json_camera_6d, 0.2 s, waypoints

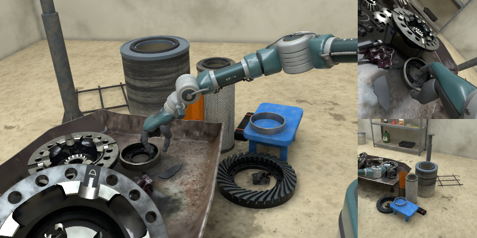R -67 93 1131, 6 87 48, -100 3 8, 26, tips 15 26 124, 24 67 125, 6 67 125, -10 40 66, -22 39 59. Camera 825, -6 -87 -48
{"arm": {"position": [-0.067, 0.093, 1.131], "rotation": [-0.060, 0.488, -0.871, -0.996, 0.026, 0.084], "gripper": 0.026, "thumb": [0.015, 0.026, 0.124], "index": [0.024, 0.067, 0.125], "middle": [0.006, 0.067, 0.125], "ring": [-0.010, 0.040, 0.066], "little": [-0.022, 0.039, 0.059]}}

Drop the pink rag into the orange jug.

{"arm": {"position": [-0.067, 0.103, 1.137], "rotation": [-0.061, 0.490, -0.870, -0.996, 0.024, 0.083], "gripper": 0.026, "thumb": [0.015, 0.026, 0.124], "index": [0.024, 0.068, 0.125], "middle": [0.007, 0.067, 0.125], "ring": [-0.010, 0.040, 0.066], "little": [-0.021, 0.040, 0.059]}}
